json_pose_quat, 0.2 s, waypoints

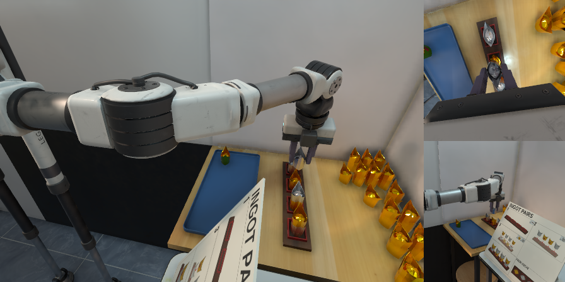R 863 247 863, 1 16 -99, 100 -2 1, 31. Base. Camera 754 -297 1233, -20 83 -53, 98 22 -2
{"arm": {"position": [0.863, 0.247, 0.863], "rotation": [0.054, -0.712, -0.697, -0.059], "gripper": 0.031}, "base": [0.000, 0.000, 0.000]}

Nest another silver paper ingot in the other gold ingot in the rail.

{"arm": {"position": [0.863, 0.247, 0.838], "rotation": [0.054, -0.713, -0.697, -0.059]}}
